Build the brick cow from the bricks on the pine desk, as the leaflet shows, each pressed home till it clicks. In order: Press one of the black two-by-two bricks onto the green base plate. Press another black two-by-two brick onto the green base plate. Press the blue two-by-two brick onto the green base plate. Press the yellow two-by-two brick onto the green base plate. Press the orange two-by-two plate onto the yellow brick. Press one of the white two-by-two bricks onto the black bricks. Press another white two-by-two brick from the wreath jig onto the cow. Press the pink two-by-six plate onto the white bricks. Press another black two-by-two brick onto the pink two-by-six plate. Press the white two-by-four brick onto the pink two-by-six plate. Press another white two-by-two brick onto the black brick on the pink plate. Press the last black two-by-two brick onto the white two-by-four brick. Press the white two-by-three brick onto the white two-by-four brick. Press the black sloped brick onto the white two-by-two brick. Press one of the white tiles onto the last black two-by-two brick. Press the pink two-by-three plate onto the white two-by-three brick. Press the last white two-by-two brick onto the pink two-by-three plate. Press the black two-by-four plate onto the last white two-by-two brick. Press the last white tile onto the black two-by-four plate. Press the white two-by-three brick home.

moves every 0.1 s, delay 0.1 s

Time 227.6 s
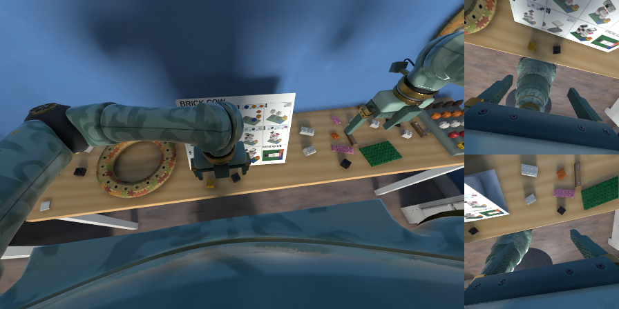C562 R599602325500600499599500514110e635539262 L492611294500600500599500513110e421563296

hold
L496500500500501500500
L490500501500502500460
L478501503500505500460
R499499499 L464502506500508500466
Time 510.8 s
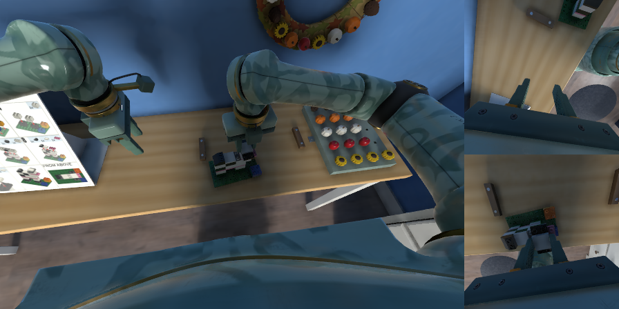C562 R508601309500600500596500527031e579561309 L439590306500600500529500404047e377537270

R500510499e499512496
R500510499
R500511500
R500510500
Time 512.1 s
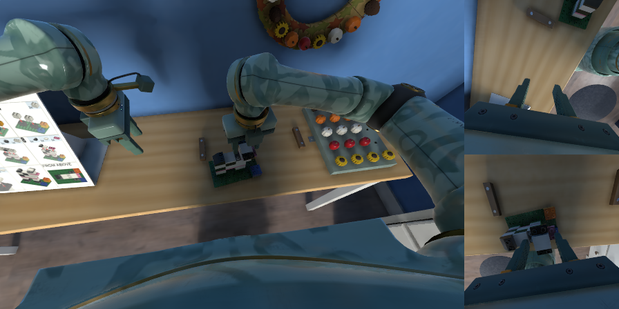C562 R508602308500600500596500528059e579562309 L439590306500600500529500404047e377536270

R502500500
R505503501
R506508501
R505513501
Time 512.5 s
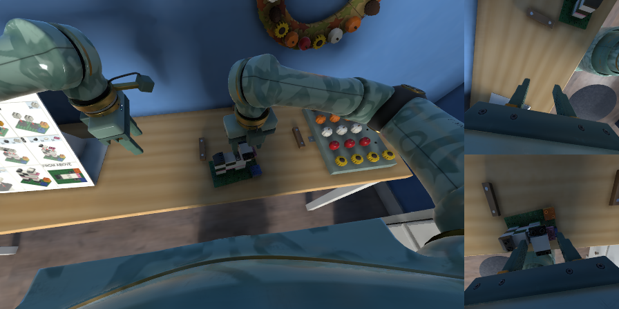C562 R509603309500600500596500528059e581564308 L439590306500600500529500404047e377536270

R503514501
R501511500
R501509499e500511494
R500510499
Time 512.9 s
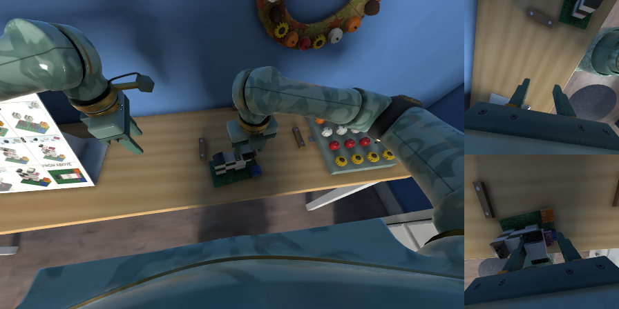C562 R510609309500600500596500528059e582568305 L439590306500600500529500404047e377536270

R500510499
R501511499
R501507499
R501501499
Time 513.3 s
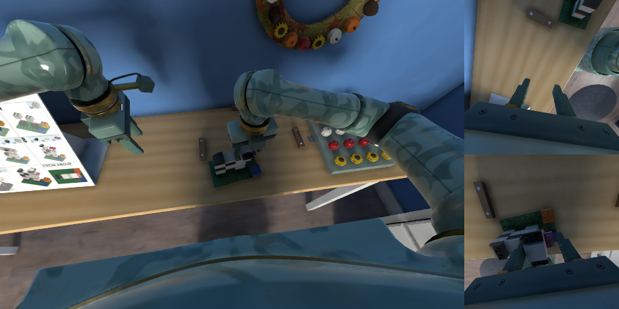C562 R510609310498600500596502528058e582569305 L439590306500600500529500404047e377537270

R501496499
R500491499
R500484499
R500479500
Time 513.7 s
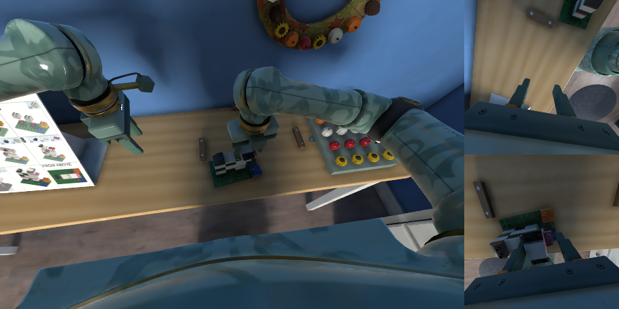C562 R510607309499600500596501528059e582567306 L439590306500600500529500404047e377536270

R500480500e499484507
R500485499e499490504
R500491499
hold
